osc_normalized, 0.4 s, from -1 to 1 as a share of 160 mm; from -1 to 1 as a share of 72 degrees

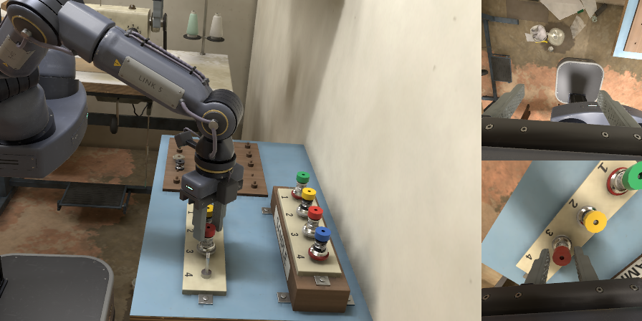R 493 -513 916, -1 0 -100, 72 69 0, 36. L 356 206 1124, 0 0 -100, 0 -100 0, 110. Base. Camera 430 -1270 1451, 13 88 -46, 99 -9 11

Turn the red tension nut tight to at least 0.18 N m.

[0.002, 0.002, -0.001, 0.001, 0.001, 0.134, 0.34, 0.000, 0.000, 0.000, 0.000, 0.000, 0.000, -1.00, 0.000, 0.000, 0.000]
